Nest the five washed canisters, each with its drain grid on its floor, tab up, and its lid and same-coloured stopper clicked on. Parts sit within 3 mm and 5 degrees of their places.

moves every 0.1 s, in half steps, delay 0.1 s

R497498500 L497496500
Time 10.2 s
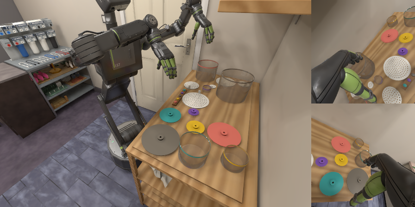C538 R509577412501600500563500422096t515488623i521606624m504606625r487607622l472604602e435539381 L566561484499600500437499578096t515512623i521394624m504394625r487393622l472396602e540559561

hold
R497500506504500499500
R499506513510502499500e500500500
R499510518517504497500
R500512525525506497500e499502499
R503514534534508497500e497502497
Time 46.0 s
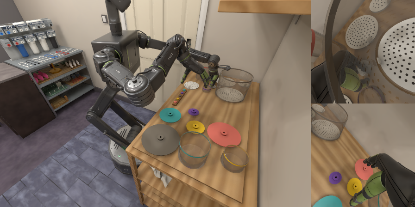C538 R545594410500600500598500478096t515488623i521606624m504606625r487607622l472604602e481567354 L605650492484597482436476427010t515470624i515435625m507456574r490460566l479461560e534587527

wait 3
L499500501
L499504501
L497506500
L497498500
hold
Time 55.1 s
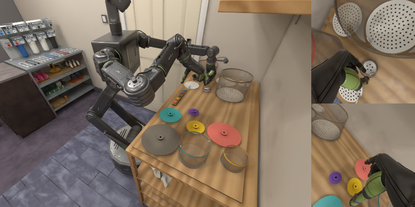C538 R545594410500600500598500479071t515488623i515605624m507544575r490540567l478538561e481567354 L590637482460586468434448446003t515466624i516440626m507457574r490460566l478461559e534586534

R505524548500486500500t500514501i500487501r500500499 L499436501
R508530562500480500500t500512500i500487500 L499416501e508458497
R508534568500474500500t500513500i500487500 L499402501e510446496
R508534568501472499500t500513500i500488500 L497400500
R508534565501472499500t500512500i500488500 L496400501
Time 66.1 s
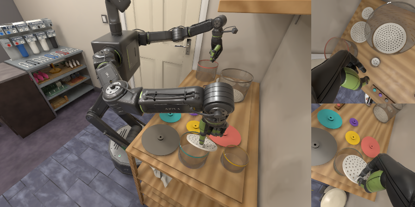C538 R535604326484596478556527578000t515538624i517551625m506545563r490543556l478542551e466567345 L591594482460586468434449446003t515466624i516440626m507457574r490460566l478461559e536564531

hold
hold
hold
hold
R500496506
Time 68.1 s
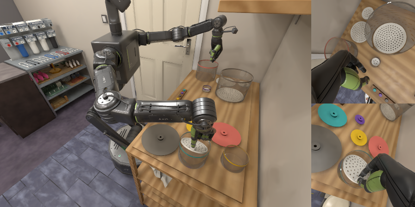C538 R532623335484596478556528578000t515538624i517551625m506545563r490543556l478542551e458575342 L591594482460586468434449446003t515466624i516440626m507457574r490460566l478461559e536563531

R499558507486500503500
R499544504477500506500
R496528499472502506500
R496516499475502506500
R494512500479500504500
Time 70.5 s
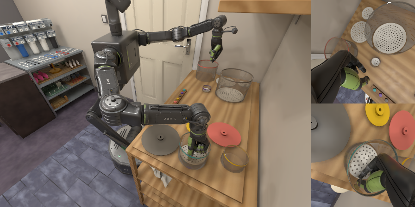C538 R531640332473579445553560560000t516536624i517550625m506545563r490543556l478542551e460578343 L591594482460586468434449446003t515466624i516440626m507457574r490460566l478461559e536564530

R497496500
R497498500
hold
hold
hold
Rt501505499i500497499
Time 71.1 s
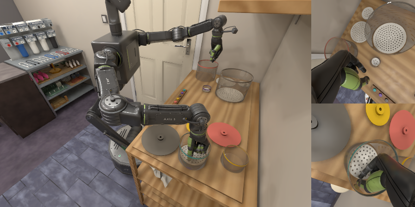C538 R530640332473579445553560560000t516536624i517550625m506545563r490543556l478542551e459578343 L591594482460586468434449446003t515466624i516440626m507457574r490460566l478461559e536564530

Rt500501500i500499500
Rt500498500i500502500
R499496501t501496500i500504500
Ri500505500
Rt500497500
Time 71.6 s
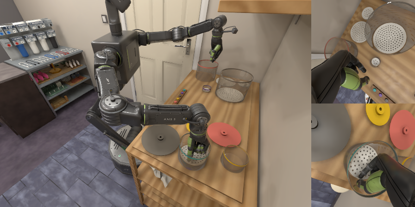C538 R530640332473579445553560560001t516533625i517553625m506545563r490543556l478542551e459578343 L591594482460586468434449446003t515466624i516440626m507457574r490460566l478461559e536564530

hold
Rt500498500
R499494504t500498500
R500490506t500497500
R501484507t500498500
R504476510t499500500
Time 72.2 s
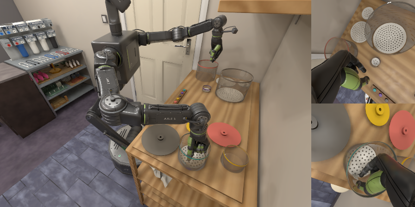C538 R530640332473579445553560560005t516530624i517556625m507545563r490543556l478542551e459578343 L591594482460586468434449446003t515466624i516440626m507457574r490460566l478461559e536564530

R503470511t500503500i499503500m500500502r500499502l500499501
R501466510t500504500i499504500m500500504r500498506l501498505
R501472507t500503500m500499504r500499504l500499504
Rm500499507r500497504l501498504
Rm500500504r500498504l501498503
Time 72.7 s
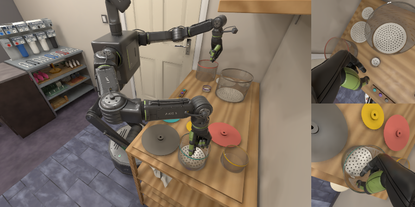C538 R532633334473579445554560560004t516533624i516559625m507545567r490541560l478540555e460576343 L591594482460586468434449446003t515466624i516440626m507457574r490460566l478461559e536564530

Rm500501504l501499503
Rm500500502
Rr500500502l500500501 Lt500503501i500496501m499499502
Rm500500502r500501502l500500501 Lt500518503i499478501m499497510r500500504l501501502
R499496501m500500502 Lt499542499i500454494m497473535r498490529l501502514
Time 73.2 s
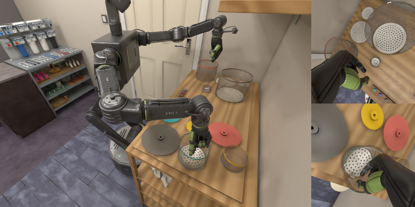C538 R532633334473579445553560560003t516533624i516560625m507544572r490539564l479539558e460576343 L591594482460586468434449446004t515467624i516439626m506457574r490460566l478461559e536564530

Lt500557487i501446486m497435538r496456548l497480540
Lt501551480i503458484m497421521r495425537l492438539
Lt500531482i506474485m500444500r497427512l488417509
Lt500513490m501472492r502455494l493436484
Li503494496m501490495r502477490l498471480
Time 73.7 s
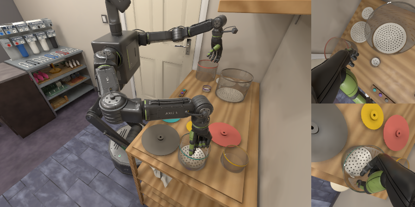C538 R532633334473579445553560560003t516533624i516560625m507544574r490540566l478539559e460576343 L591594482460586468434449446096t513530612i518376611m503380613r485392615l471405604e536564530

hold
R497482503 L500502511501500499500t500492507i500511509m500511509r500510508l503507507
R497452503 L504506527503500497500t500488510i500512510m500512510r500512510l503508509e496492521
R499422501 L508512545503500494500t500489508i500512509m500512509r500513509l502508508e496494535
R500400503 L511516557506500492500t500491505i500512508m500512508r500513508l501509508
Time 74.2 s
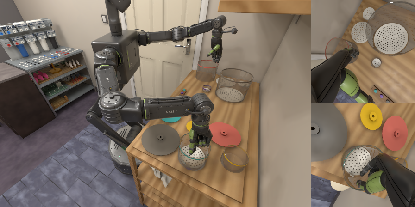C538 R531629334473579445553560560003t516533624i516560625m507544574r490540566l478539559e460575343 L591595484461587469433450445096t515530612i521379614m504379616r487380614l471382591e536563533

R499390504 L514522562509500489500t500495503i500512507m500512507r500513506l500511508
R500384503 L515518564510500487500t500496502i500512506m500512505r500505503l500510508
R499396501 L515522567510500487500t500497502i500505503m500505502r500504501l500504503
R499414501 L514522568511500486500t500495503i500503502m500503501r500503500l500503502
R499440501e513472507 L514522568513500484500t500492504i500502501
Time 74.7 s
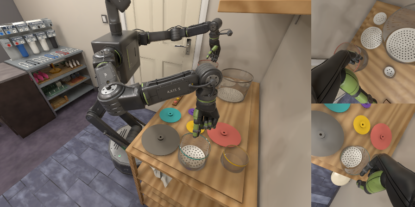C538 R532601334474579445554559560003t516533624i516560625m507544574r490540566l478539559e463566343 L596601500470592476428461442096t515520619i521394624m504395625r487393621l472395602e534566544

R499470501 L515522567513500484500t500495503
L515522567511500486500t500495502m500501500
L514522568511500486500t500496502e483508540
L514522565510500487500t500490503i500506502m500503500e481506538
R499498501499500499500 L514520562509500489500t500498501i500501500m501500500
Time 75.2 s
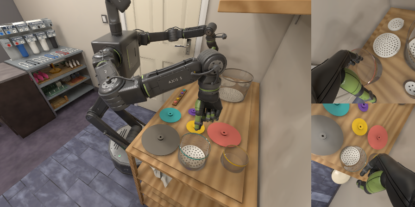C538 R532594334473579445553559560003t516533624i516560625m507544574r490540566l478539559e464562344 L601607518482597486424478439096t515511623i521396625m504396625r487397621l472397603e530569556

L513518555507500490500i500499500
L510514547506500492500m500499500
L507510533
L503504517
L499498504501498499500
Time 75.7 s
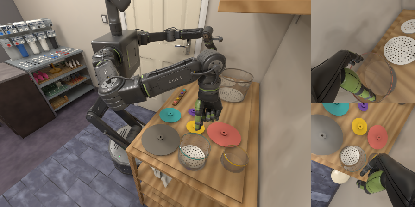C538 R532594334474579445554560560003t516533624i516560625m507544574r490540566l478539559e464562344 L605612532490599492423487438096t515509624i521397625m504397625r487397621l472397603e526571563

L497498500
hold
R496498501
hold
L499498501
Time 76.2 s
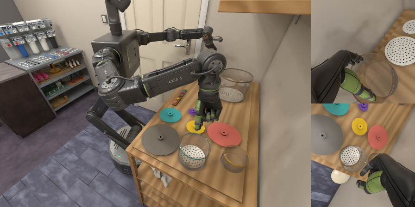C538 R532594334474579445554560560003t516533624i516560625m507544574r490540566l478539559e464562344 L605612532491599493423488437096t515509624i521397625m504397625r487397621l472397603e526571563

R499498501
L499498501
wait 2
L494516500t501504499i500496499m500496500r500496500l500497499
L493534499
L494548500t500503499m500497499
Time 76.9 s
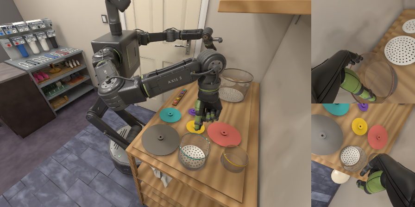C538 R532594334474579445554560560003t516533624i516560625m507544574r490540566l478539559e464562344 L605615532491599492423488437096t515511623i521395624m504395626r487394621l471395602e526572563

L497550500
L497552500
L497550500500502500500
L499544501
L499534501e500508497
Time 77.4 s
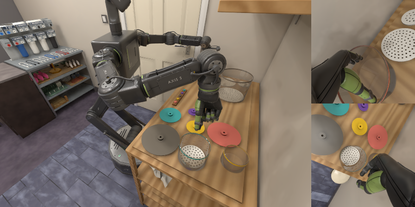C538 R532594334474579445554560560003t516533624i516560625m507544574r490540566l478539559e464562344 L605629532490599493423488438096t515513623i521395624m504393625r487393621l472396602e525578563

L499518501
hold
L497498500
hold
Lt500502499i500494497m500495498r500495498l500496497
Lt500511494i500482489m500484489r500484490l499485488
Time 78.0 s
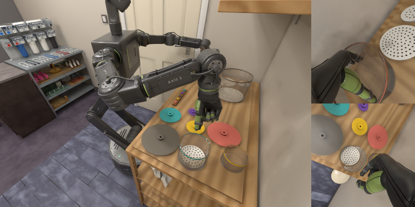C538 R532594334474579445554560560003t516533624i516560625m507544574r490540566l478539559e464562344 L605633532490599493423488438096t515513623i521395624m504393625r487392621l472396602e525579563

Lt502517489i500481488m500484489r501487491l500486489
Lt505519488i500485490r500491493
Lt501519487i500496496m500491495r500495496l499495495
Lt501522485i500499498m499490495r500495496l499494495
Lt498525483m499489495r500495496l499494494
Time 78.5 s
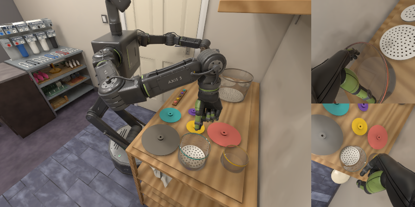C538 R532594334474579445554560560003t516533624i516560625m507544574r490540566l478539559e464562344 L605633532490599493423488438096t513516620i521377613m505383616r488379612l472386595e525579563

Lt501526481m499487494r500494496l498493493
Lt503529478i500497498m499486493r499493496l498492491
Lt507517490i500498499m499491496r500496498l498494494
Lt508509498i500501501m499495498l499496496
Lt508506499i501503501m500496498r500498499
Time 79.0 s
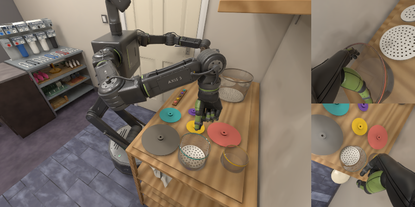C538 R532594334474579445554560560003t516533624i516560625m507544574r490540566l478539559e464562344 L605633532490599492423488438096t507516618i520378613m504382616r488377611l472383592e525579563

Lt508508496i501502501
L499486501t506511494i500499500m500496498
L500466500
L503438497t503513494i500498499m500496498
L504416493500502500500
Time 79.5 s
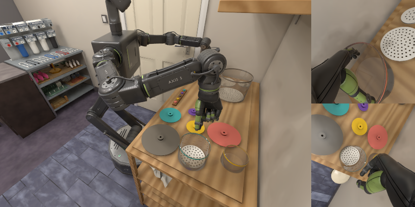C538 R532594334474579445554560560003t516533624i516560625m507544574r490540566l478539559e464562344 L605628532490599492423487438096t513515620i521378614m504380615r488376610l472383592e525578564

L506406492
L509404489500504500500t502514494
L510406487
Re504498501 L510406490501504499500e514454475
L509406489i500499500e511450472
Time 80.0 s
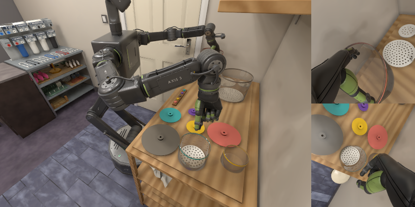C538 R532594334474579445554560560003t516533624i516560625m507544574r490540566l478539559e464562344 L608604529490599492421487440096t511515620i521377613m504381616r488377610l472383592e528569560

L510406490500502500500t504514493e513452465
L507416490500502500500e513460462
L507426490e510460468
L503458494
L501476499
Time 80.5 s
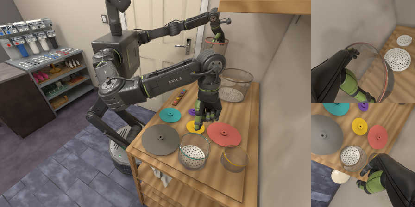C538 R532594334474579445554560560003t516533624i516560625m507544574r490540566l478539559e464563344 L611584526490599493420488441096t512515620i521376613m504381616r488377611l472383592e531558552

hold
hold
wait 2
B500500499
B500503492
B501508478
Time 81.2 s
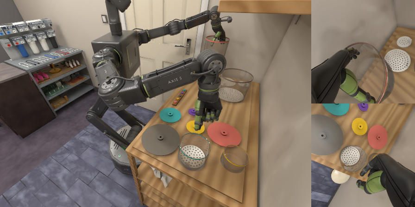C538 R532594334474579445554560560003t516533624i516560625m507544574r490540566l478539559e464563344 L611582526490599493420488441096t512515620i521376613m504381616r488377611l472383592e531556551

B502514462
B502519449
B502523439
B503526431
B504527428
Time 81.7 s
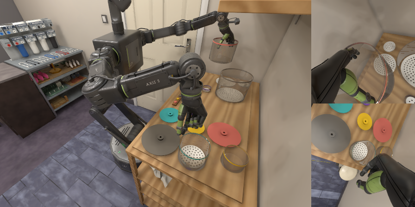C538 R513594329466579449562560551003t516533624i516560625m507544574r490540566l478539559e447563349 L620583507489599494412488454096t512515620i521376613m504381616r488377611l472383592e545556543

B504526429
B503524433
B503521442
B502517453
B502512466
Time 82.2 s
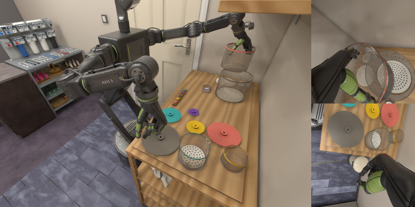C538 R480594326454579460573560534003t516533624i516560625m507544574r490540566l478539559e421563362 L628583472488599497403488478096t512515620i521376613m504381616r488377611l472383592e564556526

B501507481
hold
hold
hold
hold
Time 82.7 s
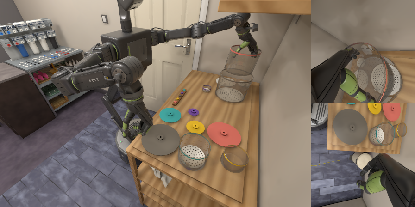C538 R471594327452579463575560529003t516533624i516560625m507544574r490540566l478539559e415563366 L629583462488599498402488484096t512515620i521376613m504381616r488377611l472383592e569556521

hold
hold
L499512504
L499526504
L499520504
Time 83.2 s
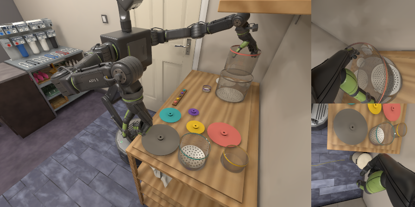C538 R471594327452579463575560529003t516533624i516560625m507544574r490540566l478539559e415563366 L628584462488599498402488484096t512515620i521376613m504381616r488377611l472383592e569557521

hold
L497496503500502500500
hold
hold
L506516500
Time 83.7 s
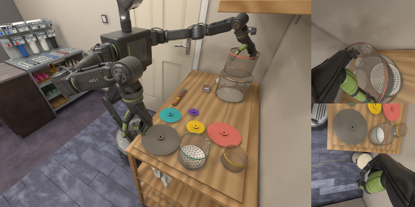C538 R471594327452579463575560529003t516533624i516560625m507544574r490540566l478539559e415563366 L628587463488599498402488485096t512515620i521376613m504381616r488377611l472383592e569559522

L511536497
L508554497
L503560500
L499564504
L497564503
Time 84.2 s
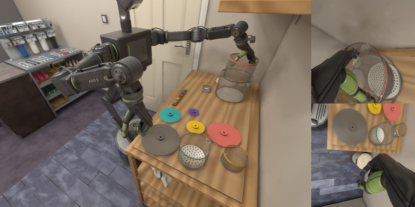C538 R471594327452579463575560529003t516533624i516560625m507544574r490540566l478539559e415563366 L630598462488599498402488485096t512515620i521376613m504381616r488377611l472383592e570564522

L497564503
L499564501e499524504
L499564501
L499562501
L497554503
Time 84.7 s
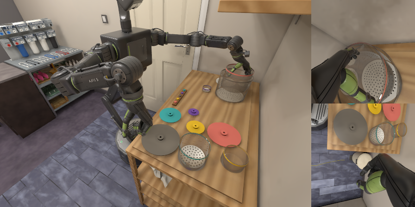C538 R471594327452579463575560529003t516533624i516560625m507544574r490540566l478539559e415562366 L630616462488599498402488485096t512515620i521376613m504381616r488377611l472383592e570572525

L497542503
L499534501
L499528501
L499514501
hold
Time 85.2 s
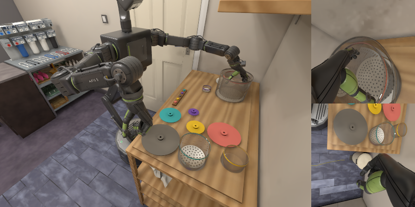C538 R471594327452579463575560529003t516533624i516560625m507544574r490540566l478539559e415563366 L630629462488599498402488485096t512515620i521376613m504381616r488377611l472383592e569578525

L499496501
L497496503
hold
hold
L499496504
L497498506
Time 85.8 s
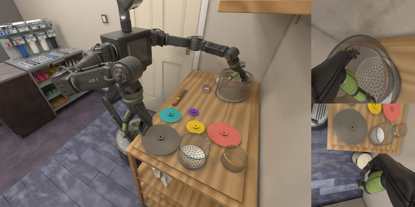C538 R471594327452579463575560529003t516533624i516560625m507544574r490540566l478539559e415563366 L630629462488599498402488485096t512515620i521376613m504381616r488377611l472383592e569578525

L497500506
L497500503
L497502503
L497504503
L499506501
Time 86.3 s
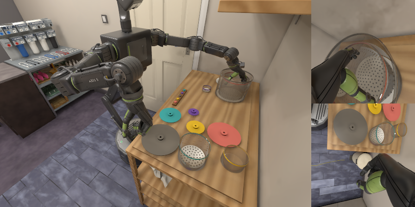C538 R471594327452579463575560529003t516533624i516560625m507544574r490540566l478539559e415563366 L630630463488599498402488485096t512515620i521376613m504381616r488377611l472383592e569579526

L499508501
L499496501
hold
hold
hold
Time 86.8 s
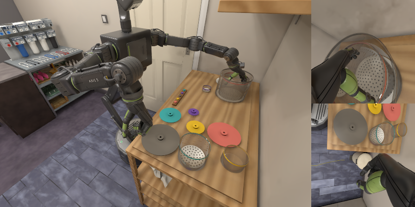C538 R471594327452579463575560529003t516533624i516560625m507544574r490540566l478539559e415563366 L630630463488599498402488485096t512515620i521377613m504381616r488377611l472383592e569579526

hold
hold
L497498503i500501500m500496498
Lt501511495i499504503m499507502r500503501l499497497
Lt502506499i496511508m499544498r499529506l500510508
L499498501t499499502i495512508m501568476r501570490l503546513
